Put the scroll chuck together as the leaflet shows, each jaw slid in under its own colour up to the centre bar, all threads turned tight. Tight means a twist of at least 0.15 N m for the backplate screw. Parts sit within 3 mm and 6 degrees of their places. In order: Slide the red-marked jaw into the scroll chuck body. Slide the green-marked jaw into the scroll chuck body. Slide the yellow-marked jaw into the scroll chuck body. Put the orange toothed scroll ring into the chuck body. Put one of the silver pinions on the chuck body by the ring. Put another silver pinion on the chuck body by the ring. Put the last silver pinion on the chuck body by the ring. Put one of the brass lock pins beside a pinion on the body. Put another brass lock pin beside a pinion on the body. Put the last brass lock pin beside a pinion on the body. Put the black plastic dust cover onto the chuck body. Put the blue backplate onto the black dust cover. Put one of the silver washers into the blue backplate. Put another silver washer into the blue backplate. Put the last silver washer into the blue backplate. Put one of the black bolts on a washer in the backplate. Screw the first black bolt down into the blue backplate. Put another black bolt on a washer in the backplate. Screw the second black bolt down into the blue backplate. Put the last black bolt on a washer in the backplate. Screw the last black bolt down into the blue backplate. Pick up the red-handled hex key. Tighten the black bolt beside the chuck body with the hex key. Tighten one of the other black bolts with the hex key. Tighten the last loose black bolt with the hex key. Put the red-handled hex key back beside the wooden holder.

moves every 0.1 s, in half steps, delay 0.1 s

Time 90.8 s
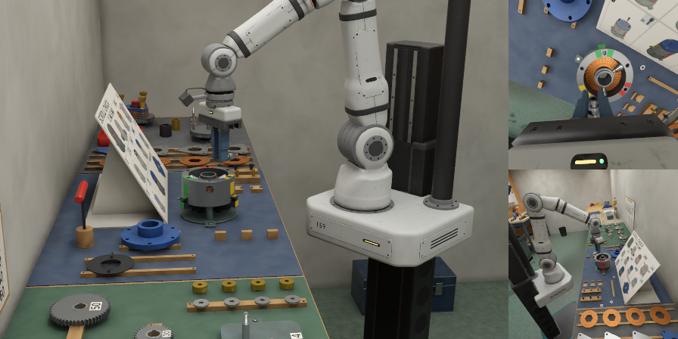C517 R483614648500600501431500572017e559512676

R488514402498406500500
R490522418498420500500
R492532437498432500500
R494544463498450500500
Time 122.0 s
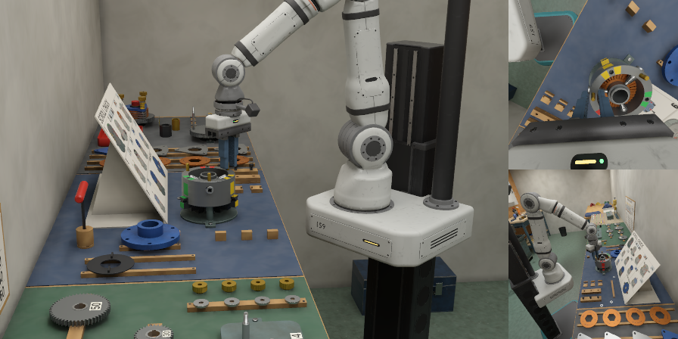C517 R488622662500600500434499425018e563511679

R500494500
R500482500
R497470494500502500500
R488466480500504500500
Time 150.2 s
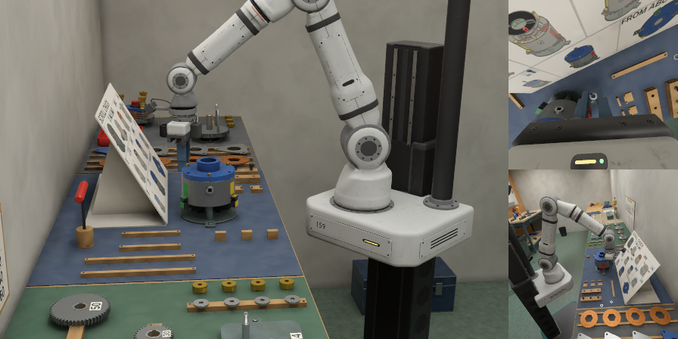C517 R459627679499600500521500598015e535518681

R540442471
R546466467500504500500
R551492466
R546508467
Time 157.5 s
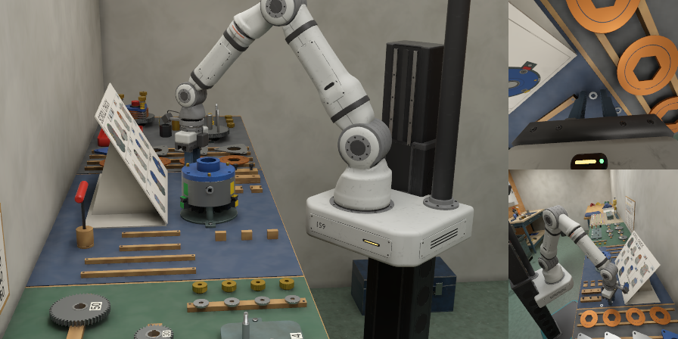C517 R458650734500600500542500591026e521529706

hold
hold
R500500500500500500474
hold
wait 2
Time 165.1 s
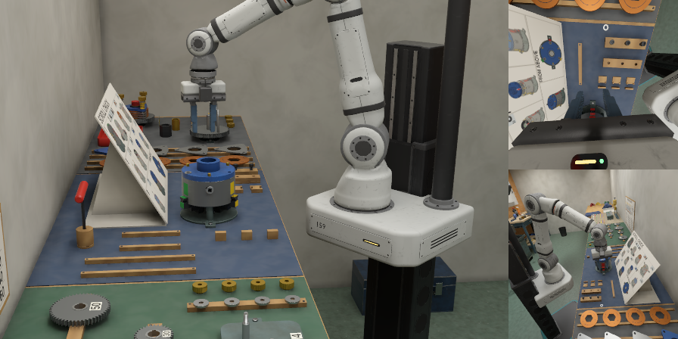C517 R470611707499600499598501521036e552513686

R507554620502556498500
R507568608502554498500
R506580595502552500500
R505588573502546500500
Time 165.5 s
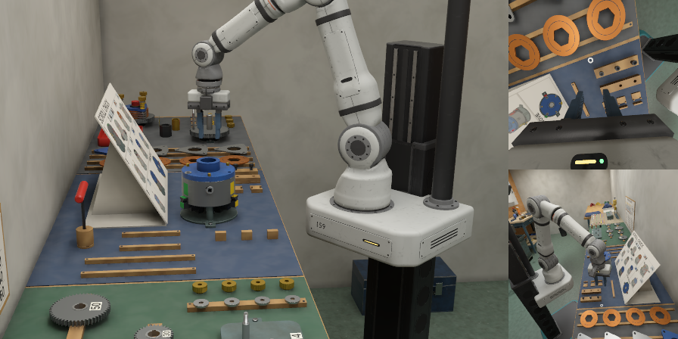C517 R472623730500600499599500483036e544516695

R504590553502536500500
R502584532502526500500
R501572522502518500500
R501552512502510500500
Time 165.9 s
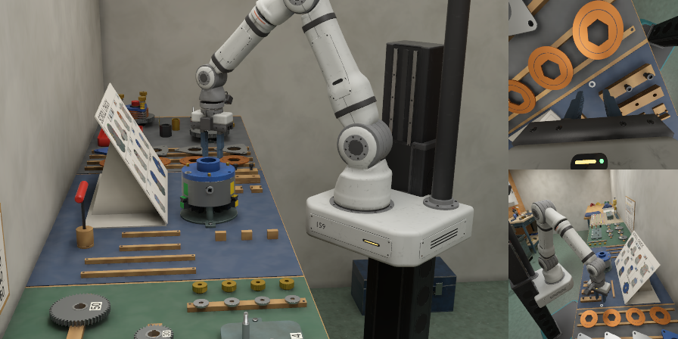C517 R472640740500600500592500460036e534521704

R499532506500506500500
R500516502
R500506502
hold
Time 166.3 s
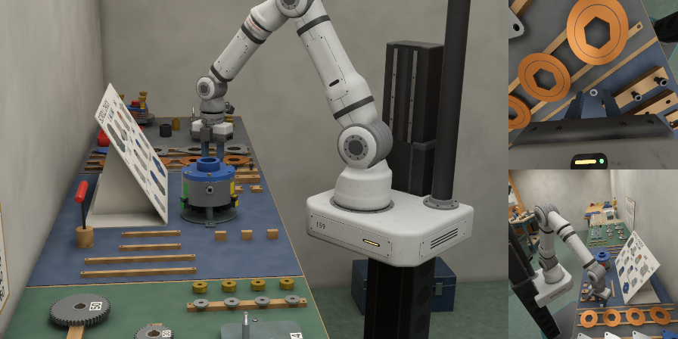C517 R472646741500600500590500457036e530524707

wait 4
R500500500500500500490
R500504500
R500508498
R500510498
R500510498
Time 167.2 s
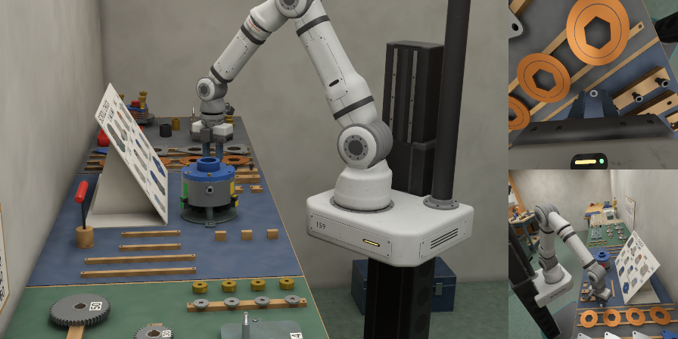C517 R472647741500600500590500457026e529525707

R502512500
R500512500
R500510500
R500508500
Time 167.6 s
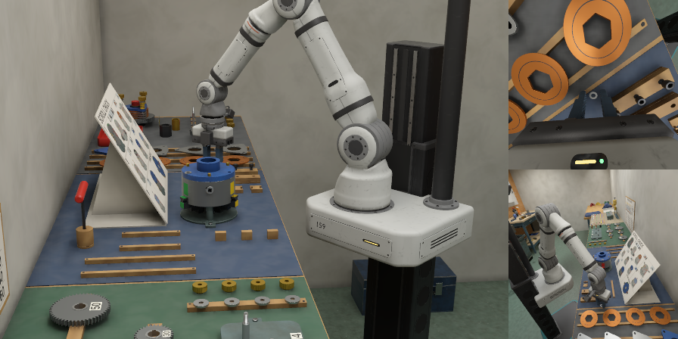C517 R472649741500600500590500457026e528525708

R500500500
R500500500500500500500
hold
hold
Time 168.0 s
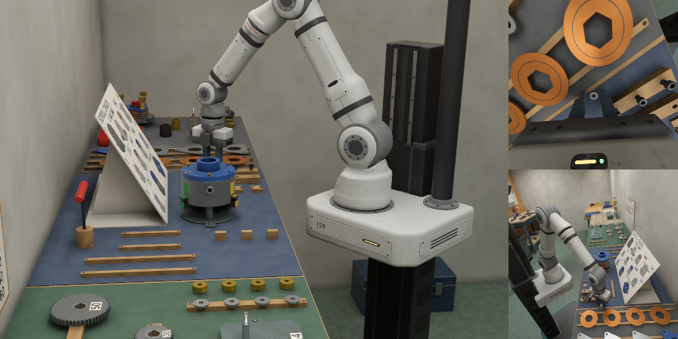C517 R472650741500600500590500457026e528525708

hold
hold
R500500500500500500474
hold
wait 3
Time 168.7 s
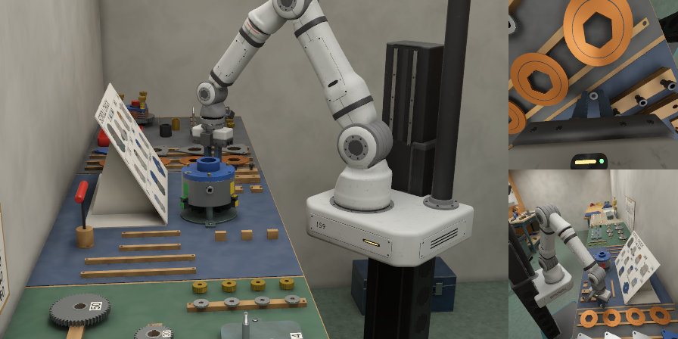C517 R472650741500600500590500457016e528525708

hold
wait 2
R502486498
R503468494500502500500
R504440482500504500500
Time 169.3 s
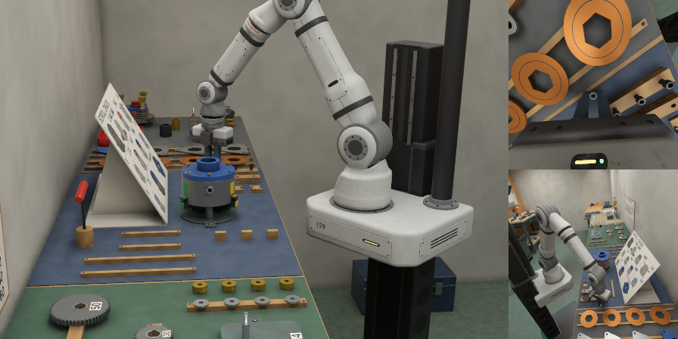C517 R473647741500600500590500456015e530524707

R506420465500508500500
R512410437500510500500
R517412411500512500500
R519424392500512500500
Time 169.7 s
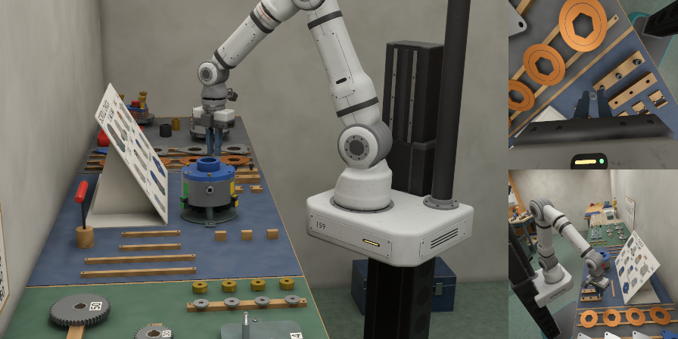C517 R474632732499600500588501452015e538519700

R521436380500512500500
R524448374498512500500
R524454372498512500500
R524462370498512500500
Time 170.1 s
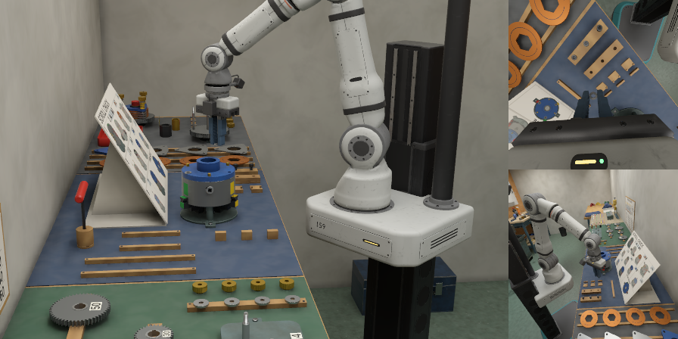C517 R479620708499600501583501444015e553513687

R525468366498512500500
R527472366498512500500
R527476366498512498500
R525480366498512500500
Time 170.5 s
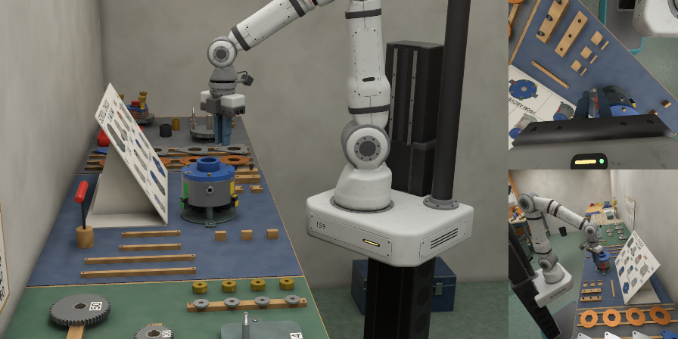C517 R484613681499600501578501438015e565511682

R522488368498512500500
R523496380498512500500
R519506398498510500500
R513524429498506500500
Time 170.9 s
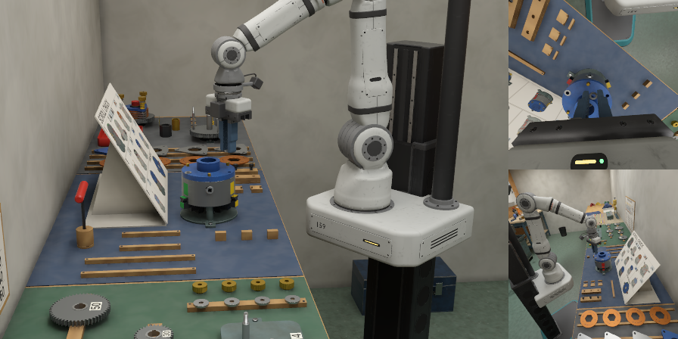C517 R488611656499600501573501431015e568511680

R507540457
R502540482498502500500
R499530496
R500516502
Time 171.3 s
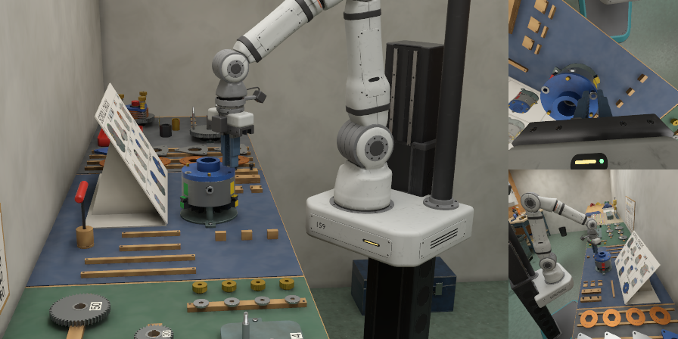C517 R490618648499600500571500430015e564511678

hold
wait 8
R500502500
R498506500500500498500
R498508500
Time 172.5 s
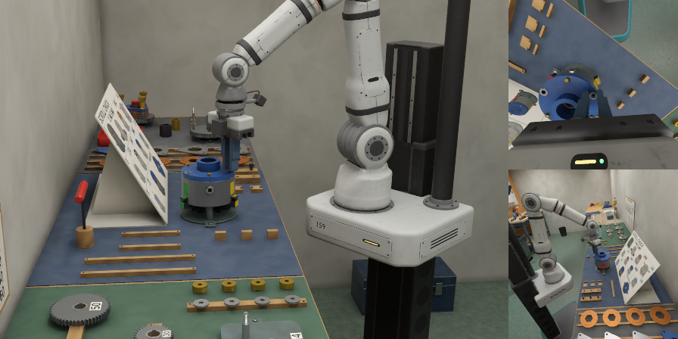C517 R490619649499600500571500430015e562511677

R498508502
R500506502
R502506500
hold
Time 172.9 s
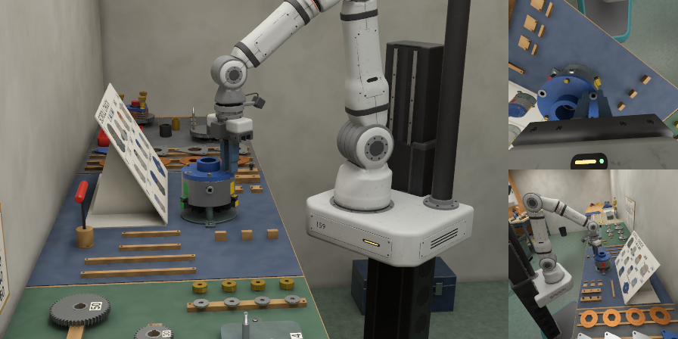C517 R489621649500600500571500430015e561512677

R500500500
hold
hold
hold
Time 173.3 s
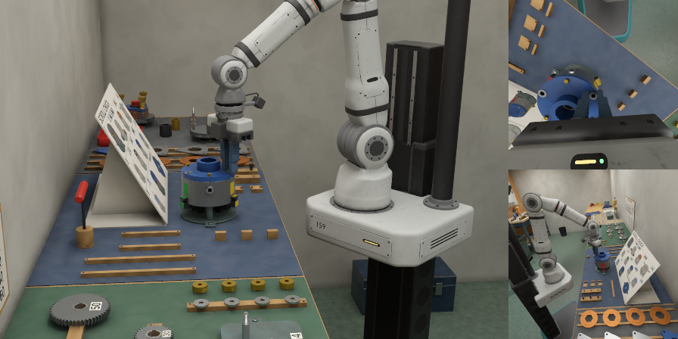C517 R489621649500600500571500430015e561512677

hold
hold
R500500500500500500510
R500500500500500500507
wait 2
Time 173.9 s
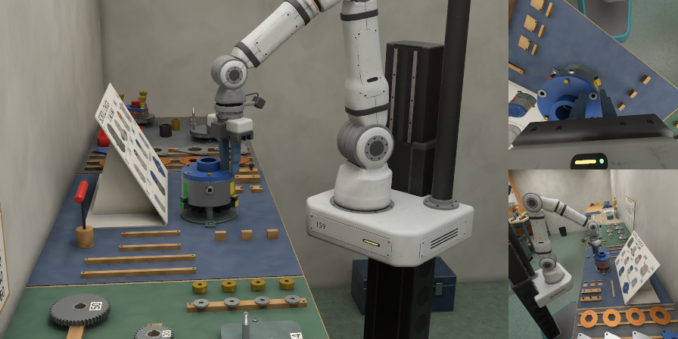C517 R489621649500600500571500430022e561512677

R500494500
R500482500
R500468500
R500458502500498500500
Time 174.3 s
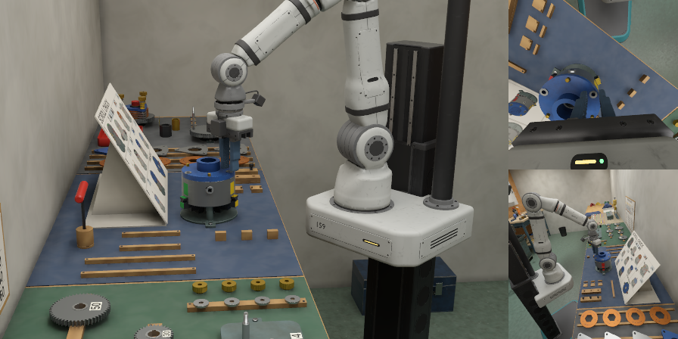C517 R489619649500600500571500430022e562512677

R499460512500488500500
R496468530500470500500
R492476551500448500508
R489480571500428500500
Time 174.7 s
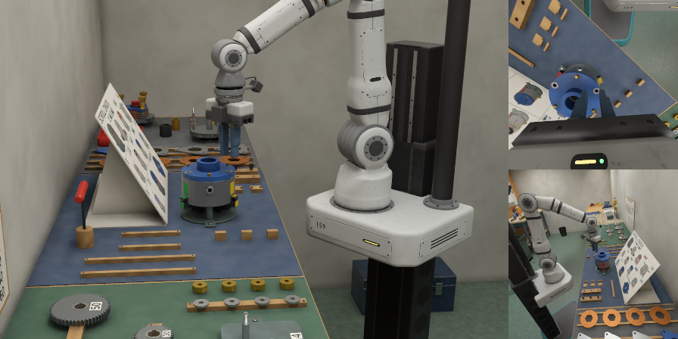C517 R489611653500600500580500440022e567511679

R487484589500412500500
R485492603500400500500
R482504611502392500500
R484518613502388500500
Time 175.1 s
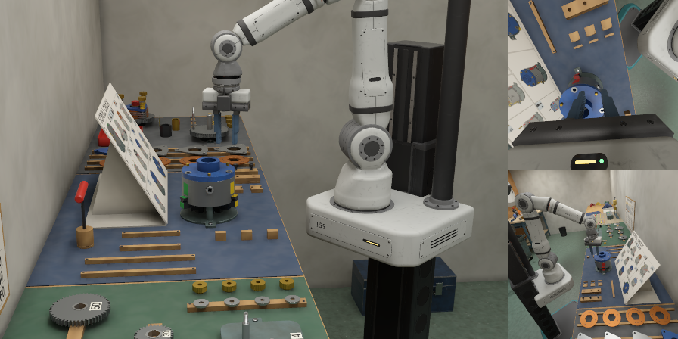C517 R486609674500600500600500508030e569511681

R484530611502388500500
R485542607500388500500
R485550605502388500500
R485554605502388500500
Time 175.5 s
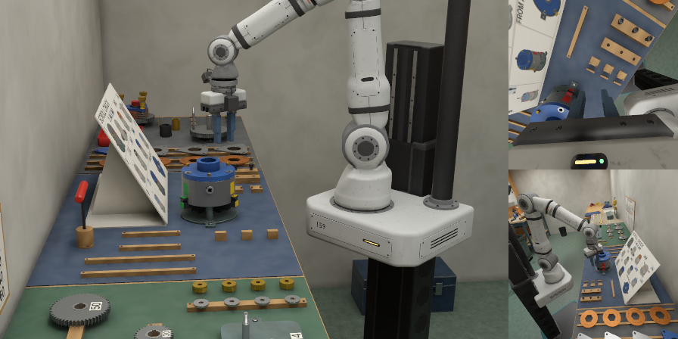C517 R483615693500600499572501569030e565511682

R483552603502390500500
R484550597502396500500
R487548589502408500500
R488544583502424500500
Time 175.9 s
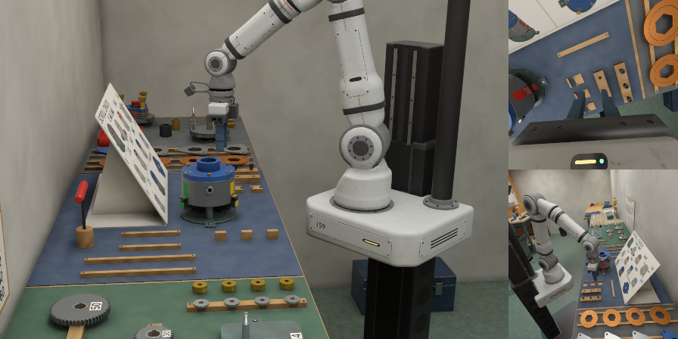C517 R480626715500600500499500600030e551514689

R489538575500440500500
R490532563500454500500
R492524549502468500500
R494516533502480500500
